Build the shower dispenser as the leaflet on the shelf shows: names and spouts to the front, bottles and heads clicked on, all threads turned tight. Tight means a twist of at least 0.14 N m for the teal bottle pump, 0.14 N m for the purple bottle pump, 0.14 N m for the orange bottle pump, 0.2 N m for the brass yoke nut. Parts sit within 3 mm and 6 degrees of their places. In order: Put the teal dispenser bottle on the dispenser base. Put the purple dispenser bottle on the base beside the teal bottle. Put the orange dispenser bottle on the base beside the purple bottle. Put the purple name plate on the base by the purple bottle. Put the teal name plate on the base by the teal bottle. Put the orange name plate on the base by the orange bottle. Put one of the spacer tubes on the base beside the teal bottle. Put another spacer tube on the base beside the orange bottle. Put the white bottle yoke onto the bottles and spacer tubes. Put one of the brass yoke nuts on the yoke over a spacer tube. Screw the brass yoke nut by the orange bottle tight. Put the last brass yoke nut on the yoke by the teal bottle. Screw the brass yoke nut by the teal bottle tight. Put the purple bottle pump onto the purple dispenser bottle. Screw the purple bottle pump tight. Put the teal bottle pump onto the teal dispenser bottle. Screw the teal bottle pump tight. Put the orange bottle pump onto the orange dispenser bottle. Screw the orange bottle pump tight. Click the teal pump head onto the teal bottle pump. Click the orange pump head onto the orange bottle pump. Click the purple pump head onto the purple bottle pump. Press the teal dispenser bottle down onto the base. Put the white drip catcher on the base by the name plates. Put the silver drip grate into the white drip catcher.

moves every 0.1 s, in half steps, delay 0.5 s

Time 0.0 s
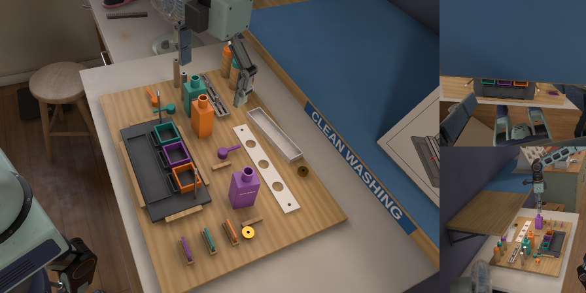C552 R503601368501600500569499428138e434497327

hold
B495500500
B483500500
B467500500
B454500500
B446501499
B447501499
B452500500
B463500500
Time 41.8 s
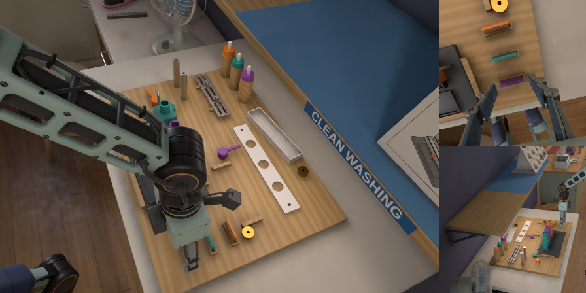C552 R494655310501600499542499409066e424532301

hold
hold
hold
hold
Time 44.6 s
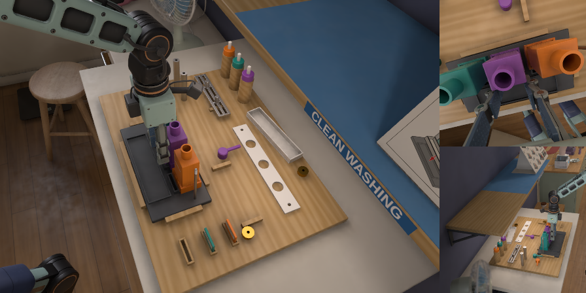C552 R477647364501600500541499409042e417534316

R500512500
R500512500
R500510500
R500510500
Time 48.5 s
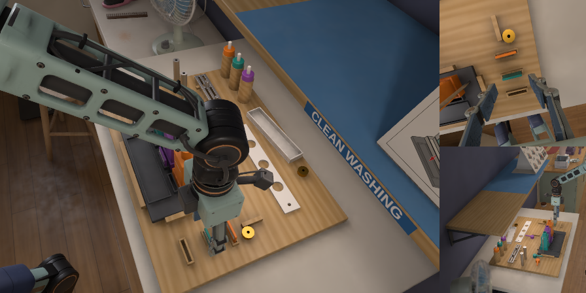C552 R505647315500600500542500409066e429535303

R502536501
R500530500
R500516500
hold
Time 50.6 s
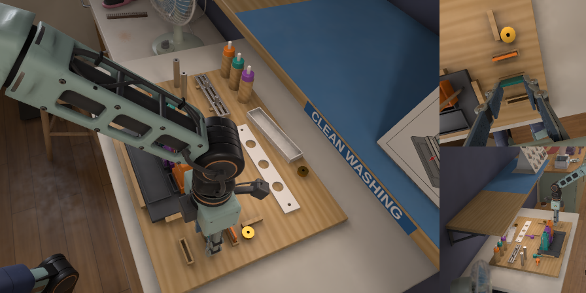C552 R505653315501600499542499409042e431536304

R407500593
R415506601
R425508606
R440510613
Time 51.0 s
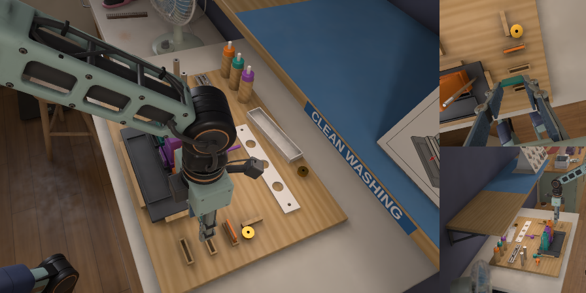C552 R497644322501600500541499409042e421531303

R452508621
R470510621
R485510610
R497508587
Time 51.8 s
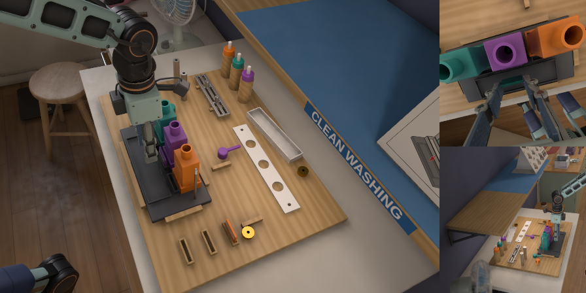C552 R470646369501600499541499409042e415534318

R500500500
hold
R500504500
R501508498
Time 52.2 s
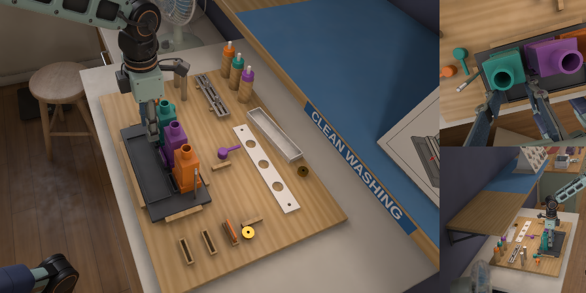C552 R470647380501600500541499409042e416537323

R501510498
R500512500
R500512500
R500512500
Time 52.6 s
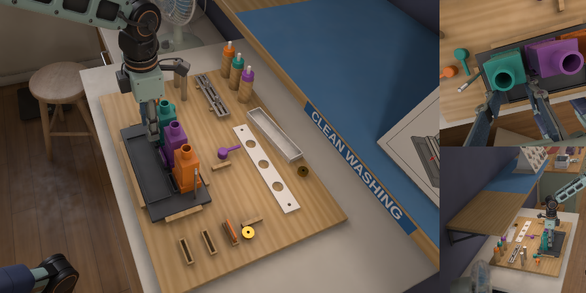C552 R470647380501600500541500409042e416537323

R500512500
R500512500
R500510500
R500508500
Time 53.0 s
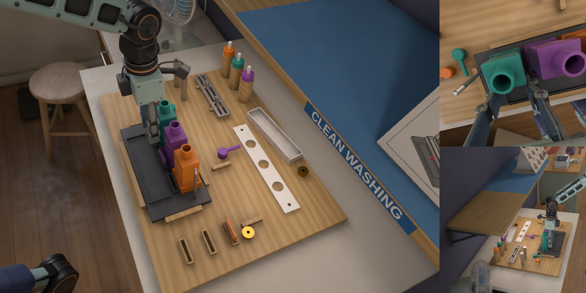C552 R470649380501600500541500409042e417537324

R500506500
R500500500
hold
hold
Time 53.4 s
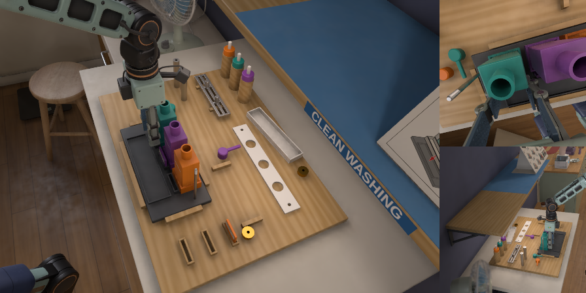C552 R470652380501600500542499409042e418538324

hold
hold
hold
R500500500500500500510
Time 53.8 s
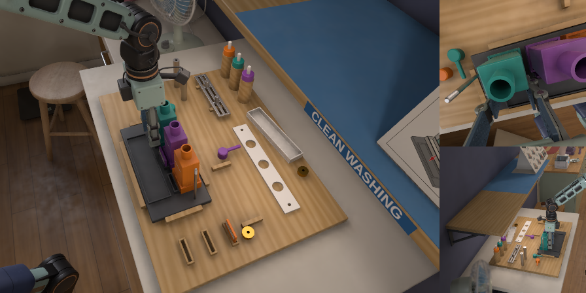C552 R470652380501600500542500409042e418538324

R500500500500500500507
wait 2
R500496500
R500484500
R500470496
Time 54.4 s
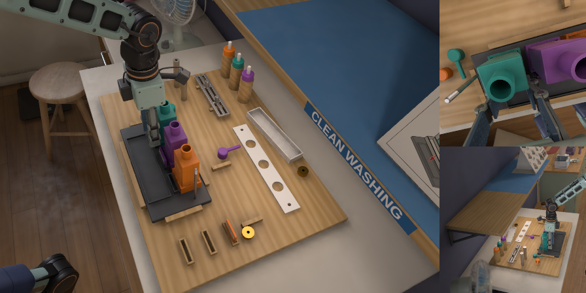C552 R470652380501600500542500409050e418538324

R502462486
R509462467
R522472435
R530484404
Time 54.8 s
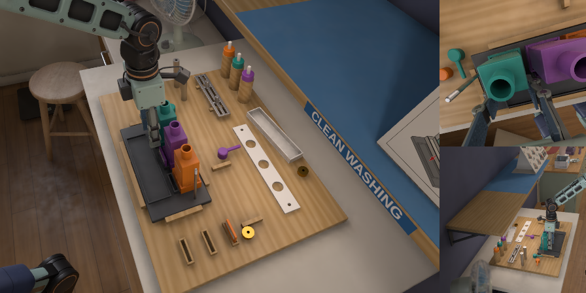C552 R470651380501600500542500409050e417538324

R537492389
R543496381
R545502382
R549504382
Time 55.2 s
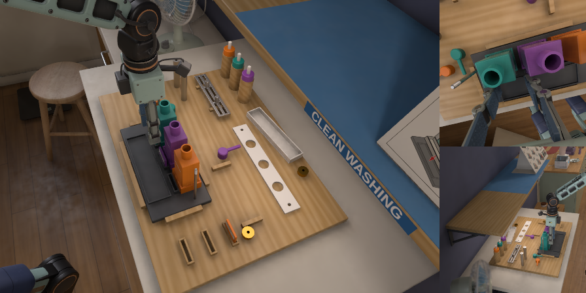C552 R473643369501600500542500409050e415534317

R554508386
R562510392
R578514409
R596514433498502499500
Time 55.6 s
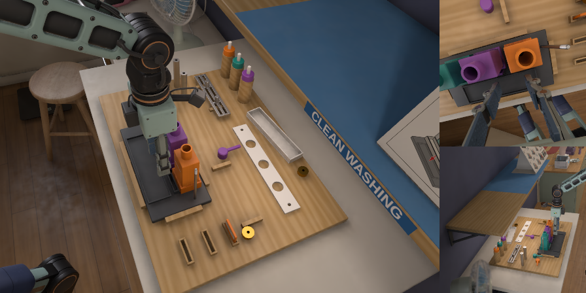C552 R482643344501600500542500409050e415530306

R606514464
R597512491
R571508505
R542504509
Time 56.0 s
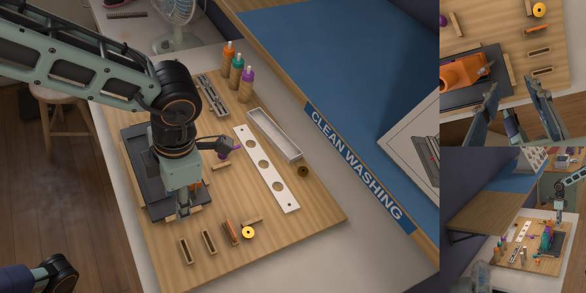C552 R494644324500600500542500409050e421531302

R519502507
hold
hold
hold
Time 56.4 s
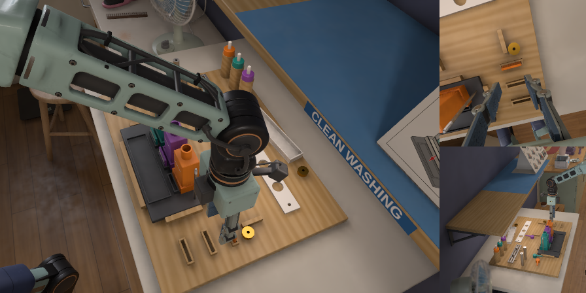C552 R515647319500600499541499409050e436539306

hold
R500516500500500500516
R499530502
R499538502
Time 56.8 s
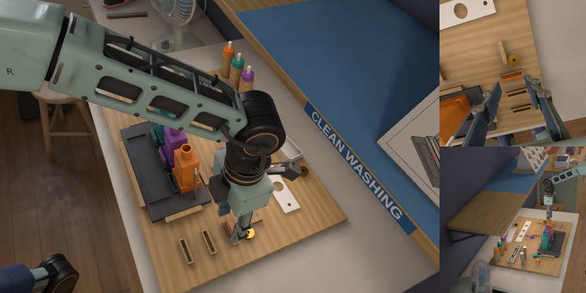C552 R517647320500600499541499409050e438541307

R500532500
R500520500
R500506500
hold
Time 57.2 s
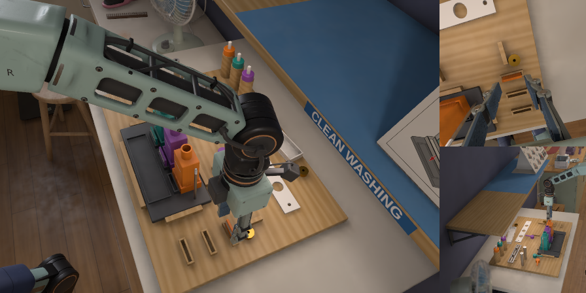C552 R517651320501600499541499409063e439542307

hold
R500500500500498500468
hold
hold
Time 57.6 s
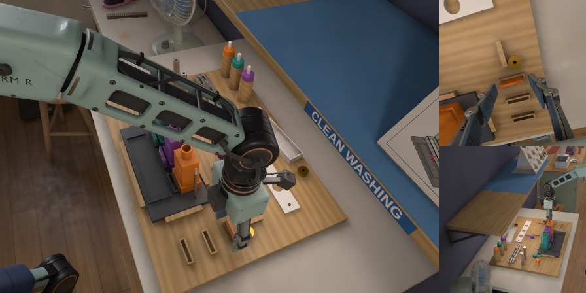C552 R517655320501600499541499409066e441543308

hold
hold
hold
hold
hold
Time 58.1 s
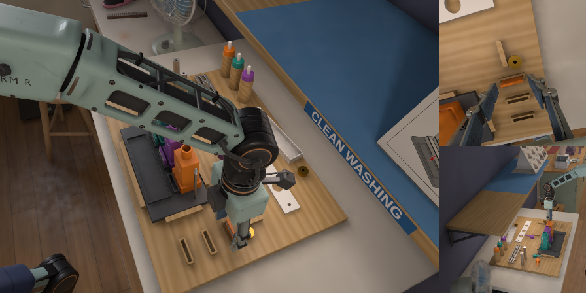C552 R517655320501600499542499409045e440543308

R500498500
R500488500
R500474500
R491460500
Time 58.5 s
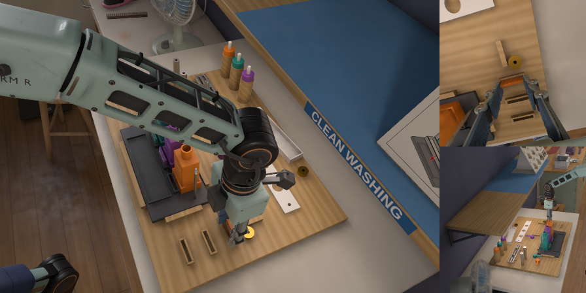C552 R517655320501600499542499409042e440543308

R477452502500502500500
R446452506
R420460511
R405474524
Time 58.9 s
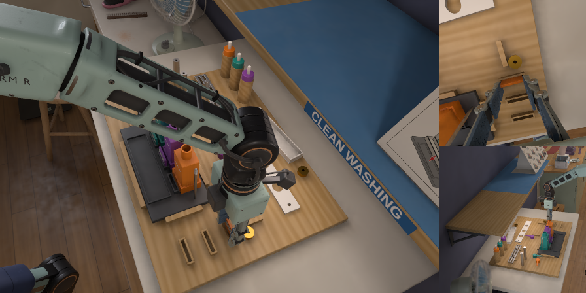C552 R517652320501600499542499409042e439542307

R403490541
R418508561
R434518579
R455522585
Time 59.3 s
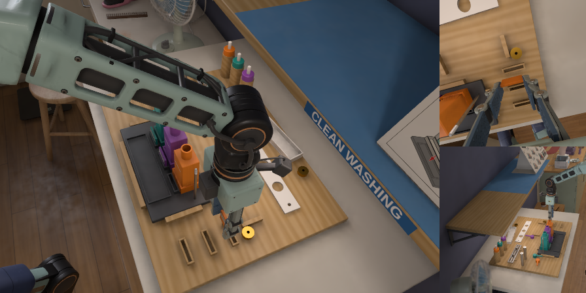C552 R508644321501600500541499409042e428535304

R476522579
R487518560
R494510537
R497504516
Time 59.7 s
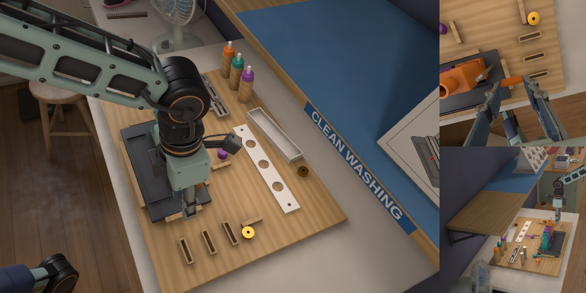C552 R489643331501600499541499409042e417530304

hold
hold
hold
R502502501
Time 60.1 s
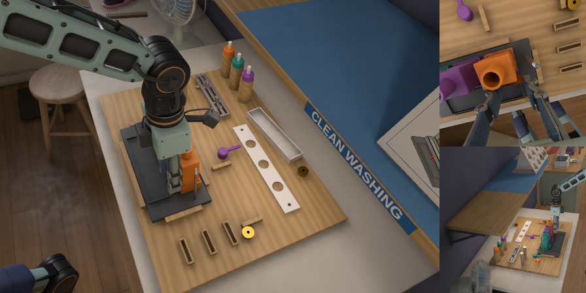C552 R484647347501600499541499409042e419532310

R502506501500498500500
R500510500
R500512500
R500512500
R500512500
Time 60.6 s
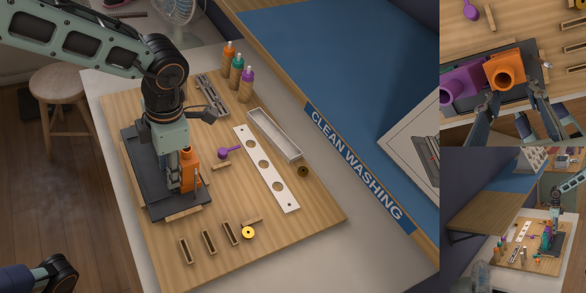C552 R484647348501600500541499409042e419532310

R498512499
R500512500
R500510500
R500508500
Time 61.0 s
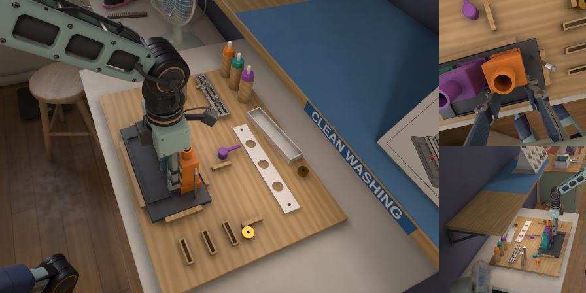C552 R484650348501600500542499409042e420533311

R500506500
R500500500
hold
hold
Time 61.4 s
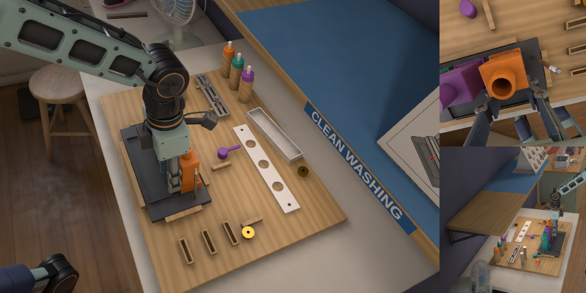C552 R484652348501600500542499409042e421534311

hold
hold
hold
R500500500500500500510
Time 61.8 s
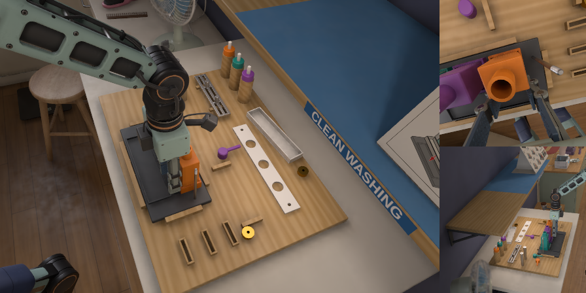C552 R484652348501600500542499409042e421534311

R500500500500500500507
hold
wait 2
R500492500
R500478500
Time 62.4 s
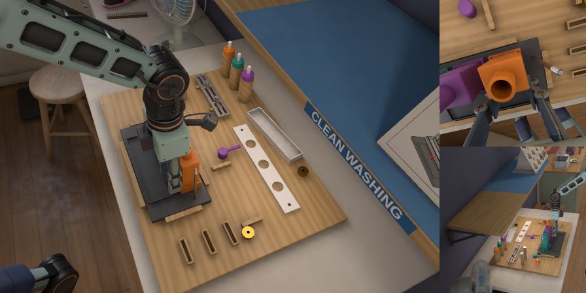C552 R484652348501600500542499409050e421534311

R496454505501498498500
R488434512503496499500
R476418526504490497500
R467408546504482495500
R469412570507480494500
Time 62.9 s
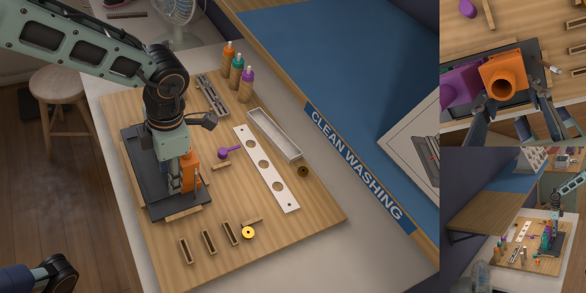C552 R484650348501600500542499409050e420533311

R486424591508480493500
R501448606508480493500
R512472616507480494500
R516496620508480493500
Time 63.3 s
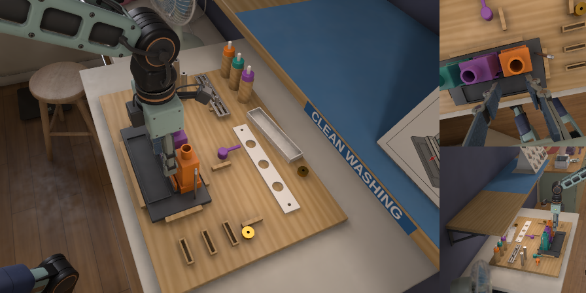C552 R479633354503600503549501413050e412529305

R518512621509478491500
R516524620509476491500
R517532619509478491500
R517538614508480488500
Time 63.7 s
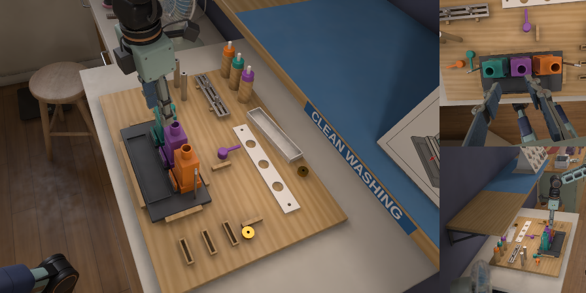C552 R479620376508599509561502421050e412531310

R514536602508482488500
R510528578506486492500
R507520552504490495500
R505512527504494497500
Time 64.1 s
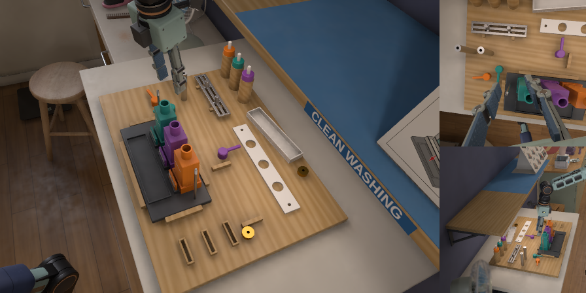C552 R483625405512598516575501434050e420539324

hold
hold
hold
R500502500501500498490
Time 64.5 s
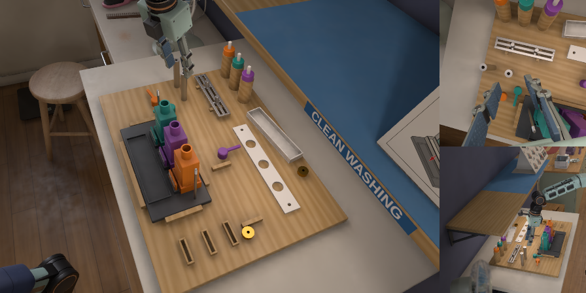C552 R484631419515597519581499441050e424547335

R504512502
R505522504
R508532506
R507536508
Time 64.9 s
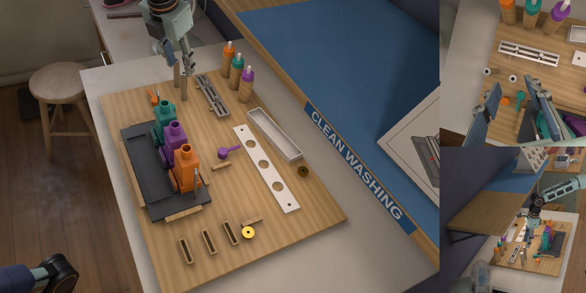C552 R485631421516597521581499442050e424548335

R506532507
R504526506
hold
R500504500
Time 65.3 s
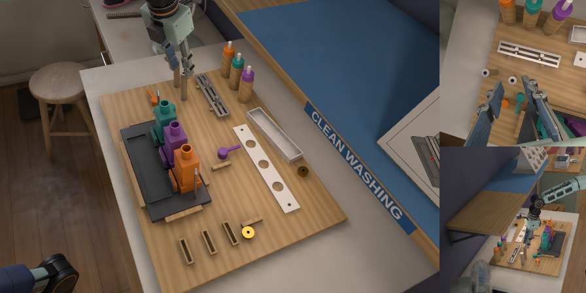C552 R486636421516596521581499442040e425549337

hold
hold
R500500500502500501469
hold
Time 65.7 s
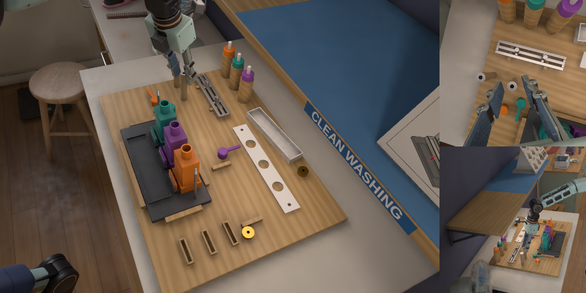C552 R487641423516596521581499442040e426551338

hold
hold
hold
hold
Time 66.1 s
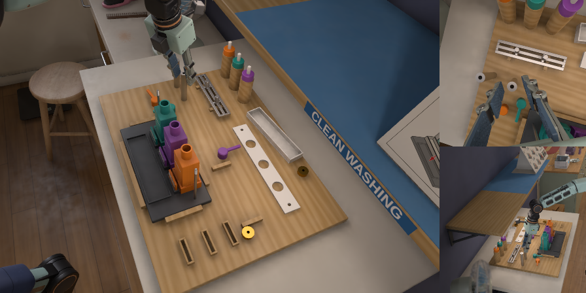C552 R486641423516596521581499442038e426551338

hold
hold
R500498500
R500484500
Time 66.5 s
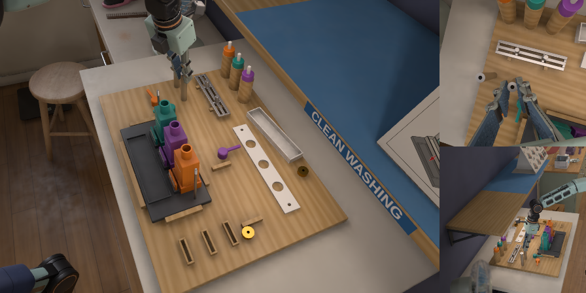C552 R487641422516596522581500442016e426551338

R500470500
R498460499
R497456496498496499500
R494454484498482499500
R489450473500466500500
